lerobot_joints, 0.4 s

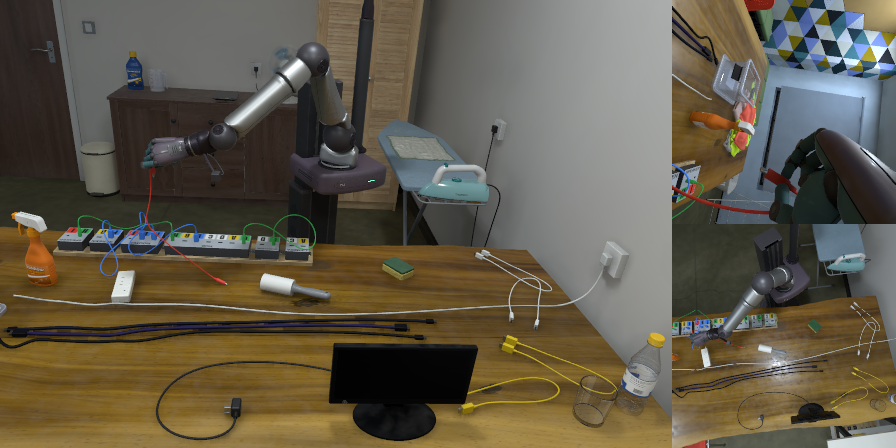R joints 58 38 -22 90 84 -32 -117, 83 -649 1121, -78 -36 -51, 34 -93 13, 0, tips 19 35 106, 19 55 108, 7 45 63, -10 43 56, -22 42 51. Torso joints 736. Base. Camera 1536 -928 1647, -76 48 -43, 51 86 7
{"j1.pos": 58.1, "j2.pos": 38.1, "j3.pos": -22.0, "j4.pos": 90.3, "j5.pos": 83.8, "j6.pos": -31.6, "j7.pos": -117.0, "grip.pos": 0, "thumb_x.pos": 18.5, "thumb_y.pos": 35.2, "thumb_z.pos": 106.2, "index_x.pos": 18.6, "index_y.pos": 55.5, "index_z.pos": 108.2, "middle_x.pos": 6.6, "middle_y.pos": 44.9, "middle_z.pos": 63.0, "ring_x.pos": -10.0, "ring_y.pos": 42.9, "ring_z.pos": 56.1, "little_x.pos": -22.1, "little_y.pos": 41.6, "little_z.pos": 50.9, "t1.pos": 735.8, "forward.pos": 0.0, "left.pos": 0.0, "turn_left.pos": 0.0}

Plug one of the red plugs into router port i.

{"j1.pos": 66.9, "j2.pos": 51.1, "j3.pos": -23.8, "j4.pos": 87.9, "j5.pos": 64.7, "j6.pos": -27.3, "j7.pos": -96.2, "grip.pos": 0, "thumb_x.pos": 19.7, "thumb_y.pos": 45.1, "thumb_z.pos": 101.3, "index_x.pos": 20.5, "index_y.pos": 46.0, "index_z.pos": 101.9, "middle_x.pos": 6.6, "middle_y.pos": 44.2, "middle_z.pos": 63.5, "ring_x.pos": -10.1, "ring_y.pos": 43.1, "ring_z.pos": 56.1, "little_x.pos": -21.4, "little_y.pos": 41.6, "little_z.pos": 51.6, "t1.pos": 735.9, "forward.pos": 0.1, "left.pos": 0.1, "turn_left.pos": 0.0}
